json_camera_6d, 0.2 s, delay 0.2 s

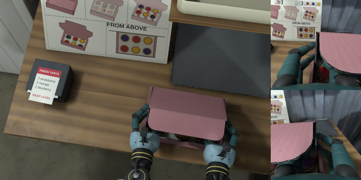R 252 102 1155, 21 -80 57, 97 22 -5, 0, tips 18 -7 130, 19 7 130, -19 7 131, -19 -6 130. L 40 66 1172, 14 -81 57, 99 11 -9, 2, tips 19 10 130, 19 -8 131, -19 -9 131, -19 9 130. Base. Camera 1255, -2 -33 -94
{"right": {"position": [0.252, 0.102, 1.155], "rotation": [0.086, -0.564, -0.821, 0.974, 0.221, -0.050], "gripper": 0.000, "thumb": [0.018, -0.007, 0.130], "index": [0.019, 0.007, 0.130], "middle": [-0.019, 0.007, 0.131], "ring": [-0.019, -0.006, 0.130]}, "left": {"position": [0.040, 0.066, 1.172], "rotation": [-0.010, -0.582, -0.813, 0.990, 0.111, -0.091], "gripper": 0.002, "thumb": [0.019, 0.010, 0.130], "index": [0.019, -0.008, 0.131], "middle": [-0.019, -0.009, 0.131], "ring": [-0.019, 0.009, 0.130]}, "base": [0.000, 0.000, 0.000]}

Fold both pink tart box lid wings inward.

{"right": {"position": [0.252, 0.102, 1.156], "rotation": [0.082, -0.563, -0.822, 0.974, 0.219, -0.053], "gripper": 0.000, "thumb": [0.018, 0.007, 0.123], "index": [0.019, -0.012, 0.120], "middle": [-0.019, -0.017, 0.118], "ring": [-0.019, 0.014, 0.119]}, "left": {"position": [0.040, 0.065, 1.173], "rotation": [-0.006, -0.582, -0.813, 0.990, 0.111, -0.087], "gripper": 0.063, "thumb": [0.019, 0.038, 0.132], "index": [0.019, -0.040, 0.131], "middle": [-0.019, -0.044, 0.130], "ring": [-0.019, 0.038, 0.131]}, "base": [0.000, 0.000, 0.000]}
